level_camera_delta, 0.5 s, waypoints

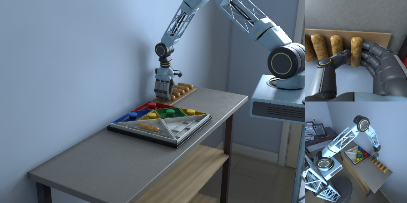R 85 768 2170, 6 99 9, -52 11 -85, 27, tips 0 -26 176, 30 24 178, 0 24 178, -30 24 178. Camera 805, 0 35 94, 100 0 0

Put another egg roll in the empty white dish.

R503461489500499500485t500514495i500493498m500493498r500492498
